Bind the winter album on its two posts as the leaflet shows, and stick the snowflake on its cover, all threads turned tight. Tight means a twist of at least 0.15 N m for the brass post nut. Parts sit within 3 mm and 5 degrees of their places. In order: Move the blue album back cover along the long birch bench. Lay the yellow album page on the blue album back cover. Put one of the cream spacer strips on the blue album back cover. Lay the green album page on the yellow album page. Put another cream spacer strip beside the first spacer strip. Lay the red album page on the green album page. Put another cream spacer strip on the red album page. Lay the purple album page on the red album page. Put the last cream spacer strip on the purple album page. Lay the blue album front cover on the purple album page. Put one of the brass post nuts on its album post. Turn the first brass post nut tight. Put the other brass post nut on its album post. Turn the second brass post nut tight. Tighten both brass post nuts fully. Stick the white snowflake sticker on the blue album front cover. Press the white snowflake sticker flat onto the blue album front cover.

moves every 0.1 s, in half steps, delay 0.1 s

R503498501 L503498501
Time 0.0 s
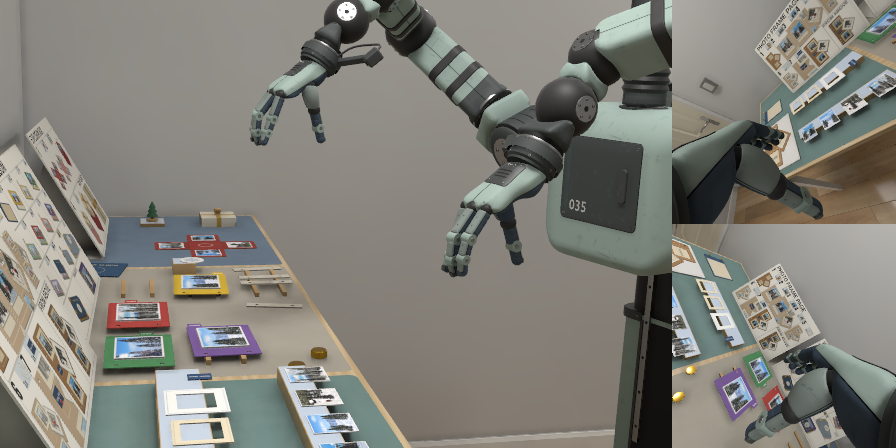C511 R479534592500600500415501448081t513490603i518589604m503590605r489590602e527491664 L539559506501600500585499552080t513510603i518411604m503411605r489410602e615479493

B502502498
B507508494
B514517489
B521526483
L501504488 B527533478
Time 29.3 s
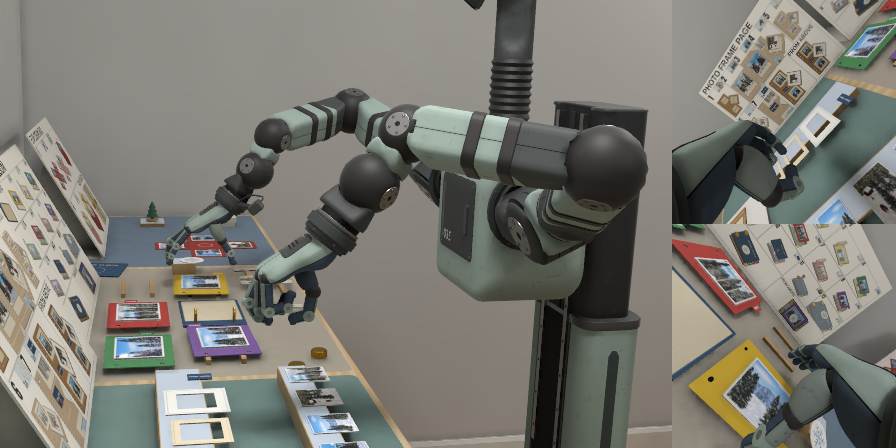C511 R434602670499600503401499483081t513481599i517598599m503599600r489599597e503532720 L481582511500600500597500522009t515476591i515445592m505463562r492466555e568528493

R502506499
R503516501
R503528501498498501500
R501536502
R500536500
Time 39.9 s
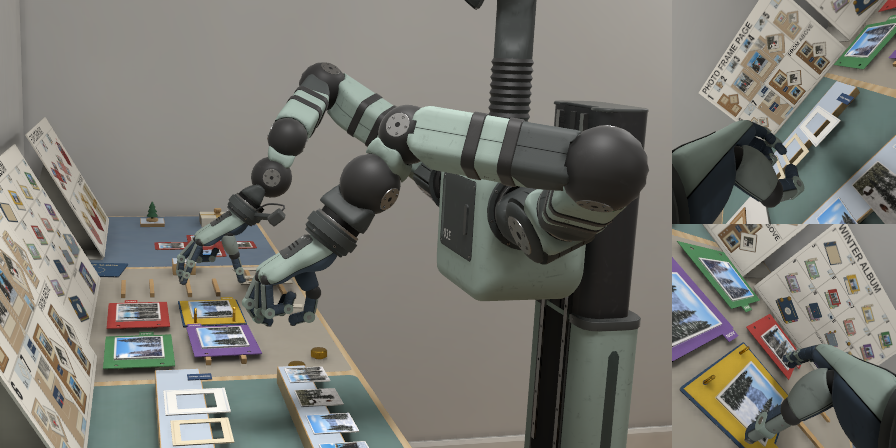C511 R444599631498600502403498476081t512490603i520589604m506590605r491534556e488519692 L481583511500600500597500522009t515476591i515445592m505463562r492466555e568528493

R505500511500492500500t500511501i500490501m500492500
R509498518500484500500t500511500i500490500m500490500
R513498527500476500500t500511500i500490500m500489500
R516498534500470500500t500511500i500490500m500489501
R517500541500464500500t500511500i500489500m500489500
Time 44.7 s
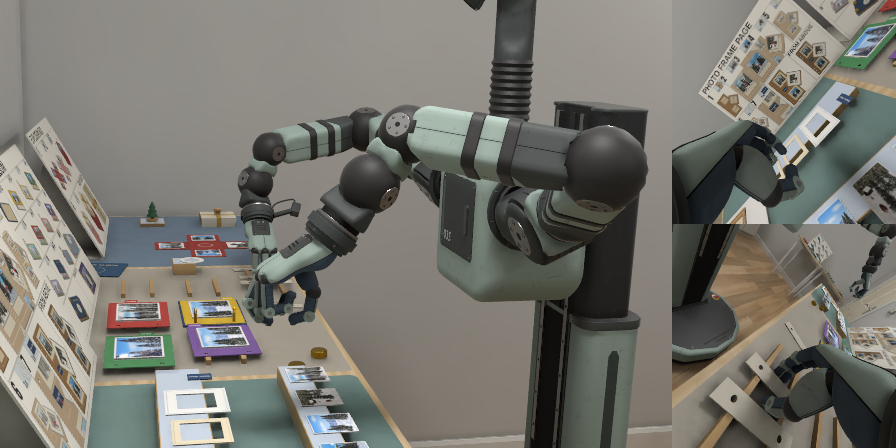C511 R464612677500600500522500402024t513521605i520557605m506557605r491534555e511542729 L481583511500600500597500522009t515476591i515445592m505463562r492466555e568529493

Rt500505500i500495500m500495500
Rt500504500
Rt500501500i500499500m500499500
Rt500505498i499498499m500498499r500500499
Rt500507498i499497499r500500497
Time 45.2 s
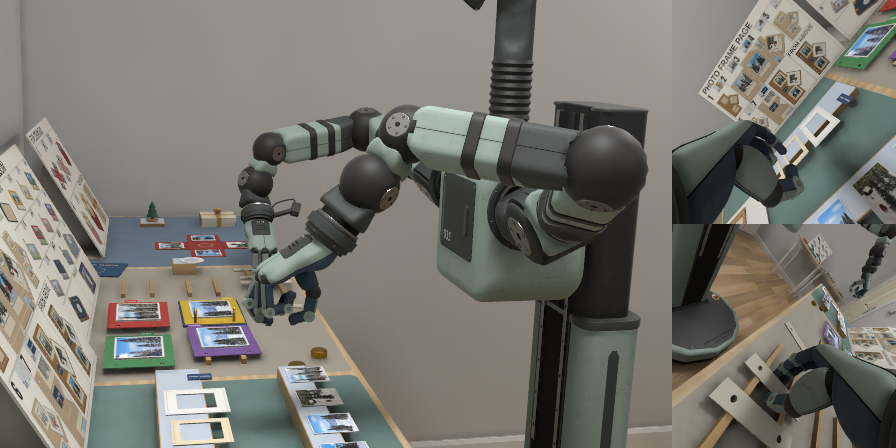C511 R464612677500600500522500402018t513523605i520553606m506554605r491534555e511542729 L481583511500600500597500522009t515476591i515445592m505463562r492466555e568529493

Rt500508498i499495499m499496499
hold
R502496499r500500498
R502492499t500495502i501502501m500501501r500500503
R502488499t500499501i500501500m501500500r500500503
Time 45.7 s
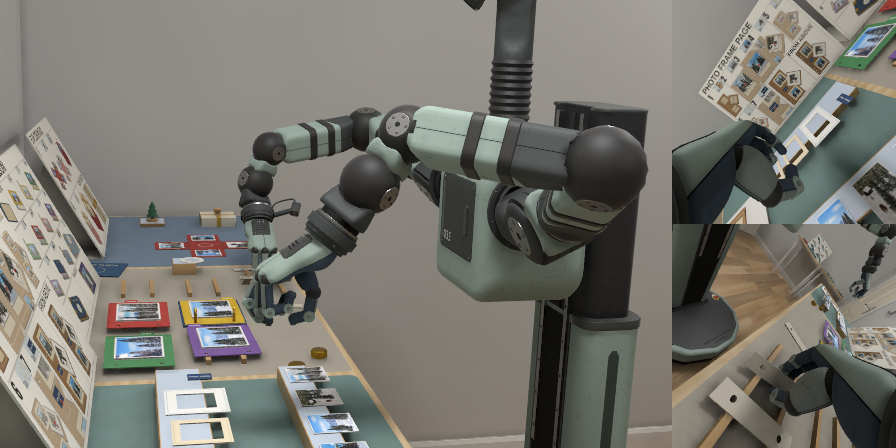C511 R464611677500600500522500402007t513530603i519549605m505550605r491534552e511542729 L481583511500600500597500522009t515476591i515445592m505463562r492466555e568529493

R503484501t500503499i500499499m500498499r500501500
R503478501t500499500i500501500m500501500r500500501
R503474501
R502482499
Rt500498501
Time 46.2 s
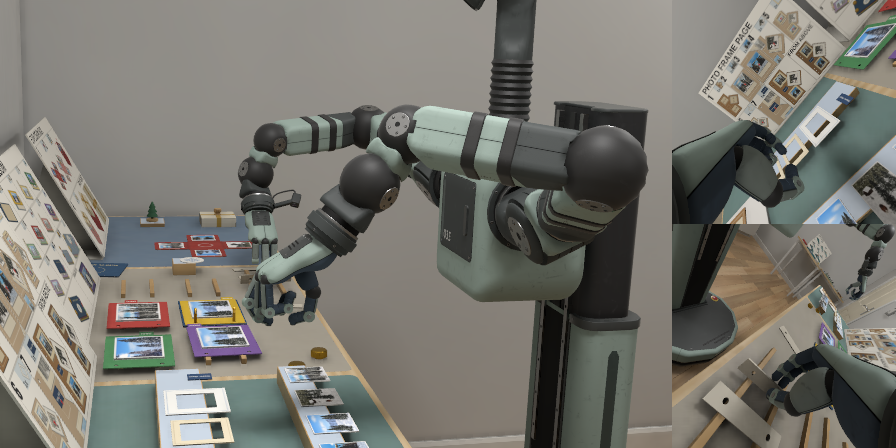C511 R464607677499600500522500402011t513528604i520551605m505551605r491534555e512540729 L481583511500600500597500522009t515476591i515445592m505463562r492466555e568529493

hold
hold
Ri500501500m500501500
Rt500496500i500505500m500504500
R503496501t500493500i500508500m500508500
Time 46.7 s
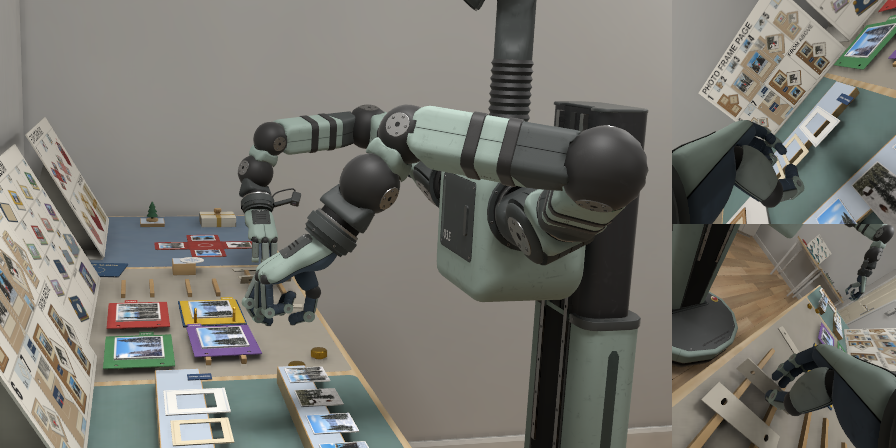C511 R464607677500600500522500402014t513526605i520552605m505553605r491534555e512540729 L481583511500600500597500522009t515476591i515445592m505463562r492466555e568529493

R503490501t500492500i500508500m500508500
R502482499
R502476499
R502476499t500499500
hold
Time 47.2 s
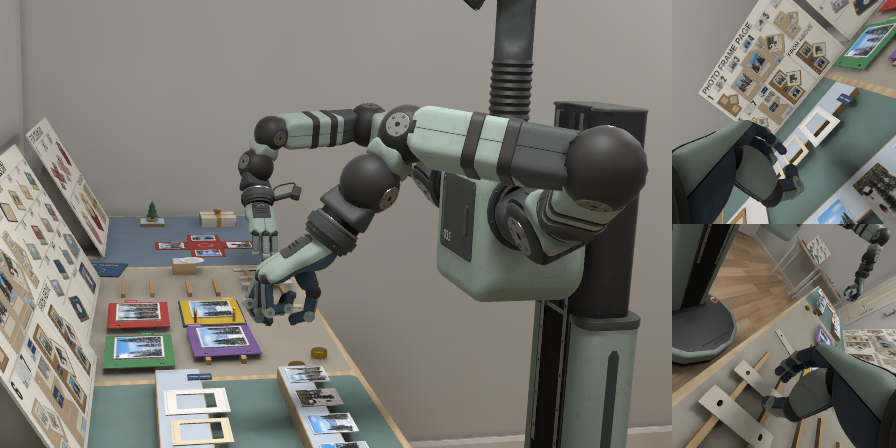C511 R464603677500600500522500402029t512519605i520560605m505560605r491534555e512539729 L481583511500600500597500522009t515476591i515445592m505463562r492466555e568529493

hold
R503498501
hold
R503500501
R504510498500496500500
R503522496499492498500
R502532495499488498500
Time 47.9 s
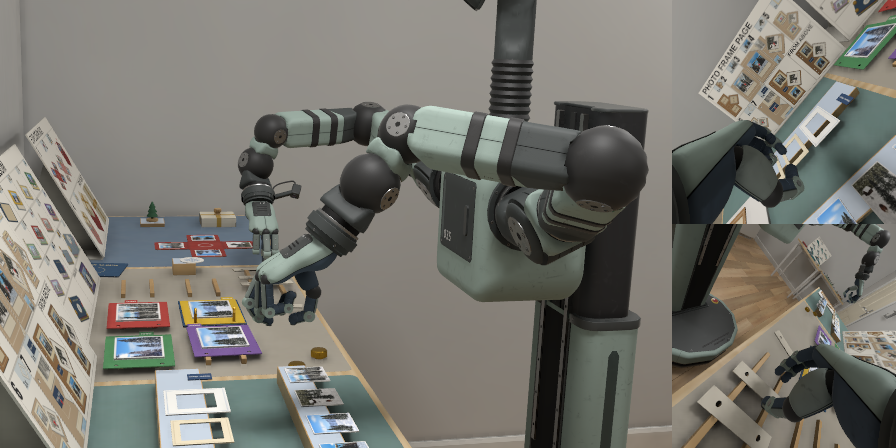C511 R464604677500600500525500403030t512518605i520560605m505561605r491534555e511539728 L481583511500600500597500522009t515476591i515445592m505463562r492466555e568529493

R502538495500488500500
R503534496
R504526498
R504514500
hold
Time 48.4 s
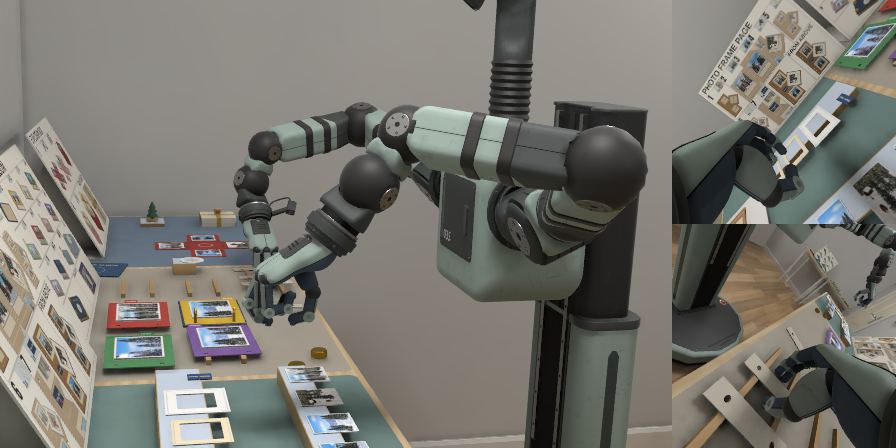C511 R464612676500600500530500405030t512518605i520560605m505561605r491534555e509539727 L481583511500600500597500522009t515476591i515445592m505463562r492466555e568529493

hold
Rt500503500i500499500m500499500
Rt500506500i500496500m500496500
hold
Rt500505500i500496500m500495500
Rt500504500i500496500m500495500
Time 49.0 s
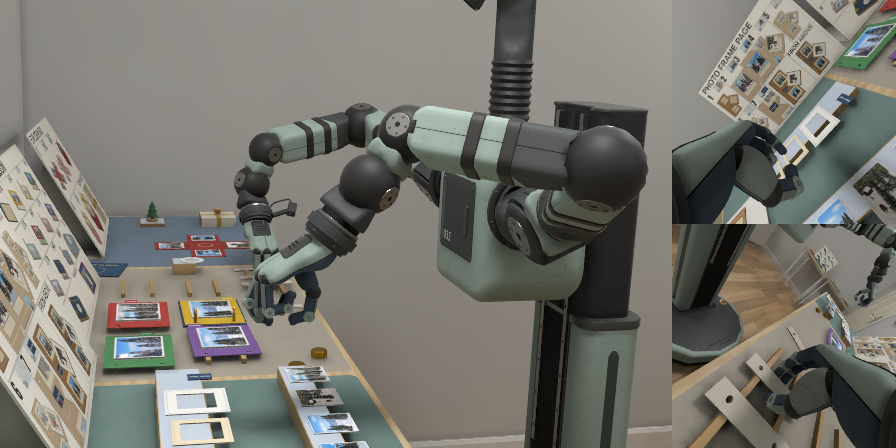C511 R465612676500600500530500405020t513524605i520556605m505556605r491534555e509539727 L481583511500600500597500522009t515476591i515445592m505463562r492466555e568529493

Ri500496500
Rt500502499i501500500m500500499
R500498500500498500500t501507498i500499499m500499499r500500499
Rt501508497m500498499r500500497
R502500499i499497499m500497499
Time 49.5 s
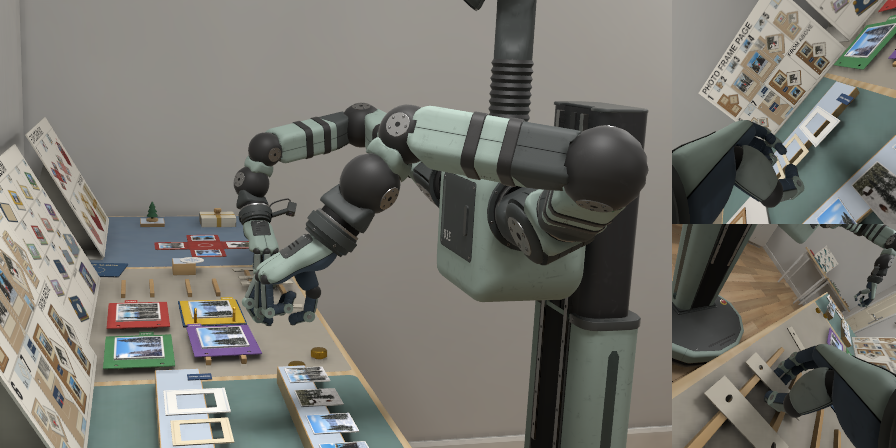C511 R464612676500600500531500405017t513526604i520555605m505555605r491534554e508539726 L481583511500600500597500522009t515476591i515445592m505463562r492466555e568529493

Rt500506499m500496499
R503494501t500504499r500500498
R503490501t500502500m500499500r500500498
R502486499t499495501i501502501m500501501r500500504
R502482499t499496502i501499501m500500501
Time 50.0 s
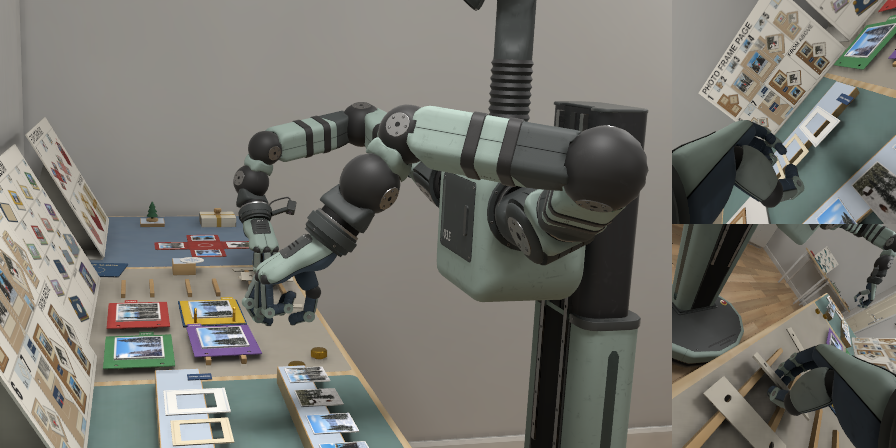C511 R464611676500600500531500405009t513531603i519553604m505552604r491533552e509539726 L481583511500600500597500522009t515476591i515445592m505463562r492466555e568529493

R502474499t500499500i500501500r500500503
R503472501t500499500i500500501r500500501
R503476501t500499500i500499500
R502486499t500498501
R502494499
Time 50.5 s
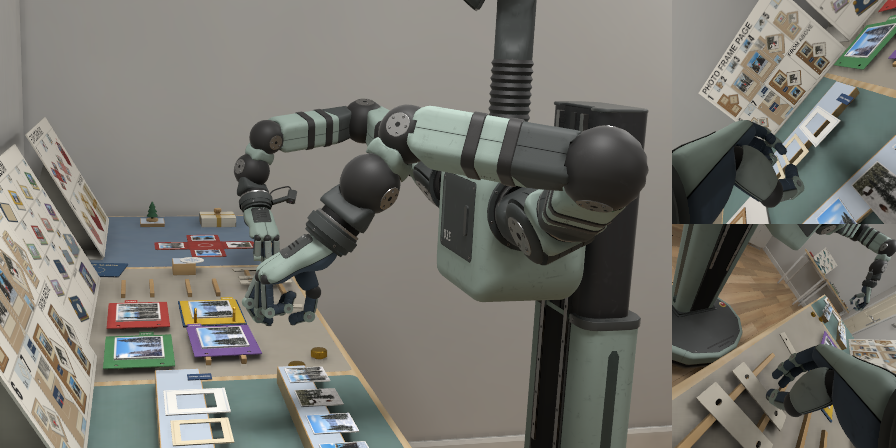C511 R465605676500600500531500405012t512527604i520552605m505552605r491533555e509537726 L481583511500600500597500522009t515476591i515445592m505463562r492466555e568529493

hold
Rt500497500i500503500m500503500
Rt500494500i500506500m500507500
Rt500492500i500508500m500508500
R503492501
R503488501i500503500
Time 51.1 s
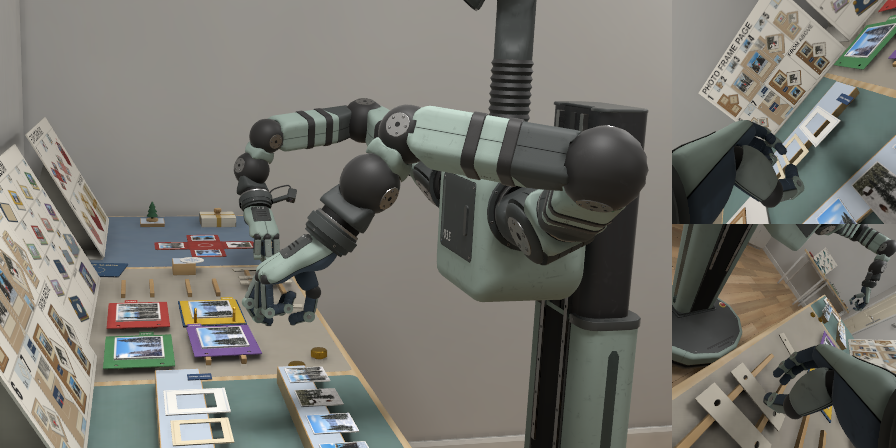C511 R465605676500600500531500405026t512521605i520559605m505559605r491533555e510537726 L481583511500600500597500522009t515476591i515445592m505463562r492466555e568529493

R500486500
R500486500
hold
hold
hold
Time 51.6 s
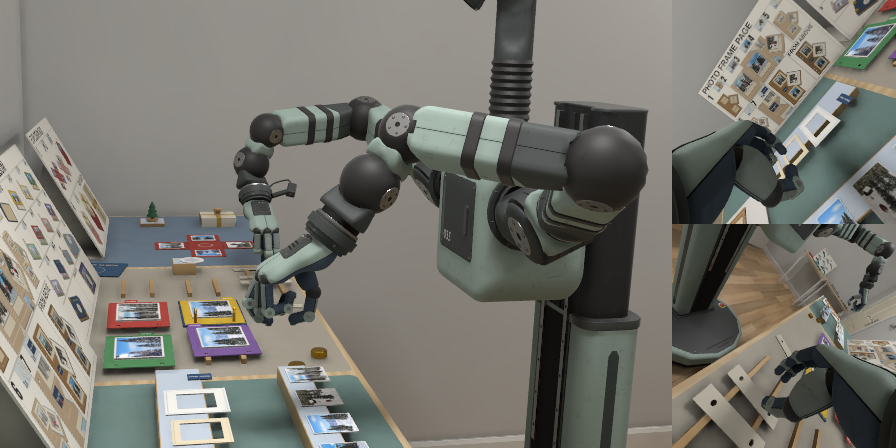C511 R464602676500600500531500405029t512519605i520560605m505560605r491533555e510536726 L481583511500600500597500522009t515476591i515445592m505463562r492466555e568529493

hold
R502512504500504500500
R502524508501508502500
R501534511501512502500
R499538512500510500500
R499534507500506500500
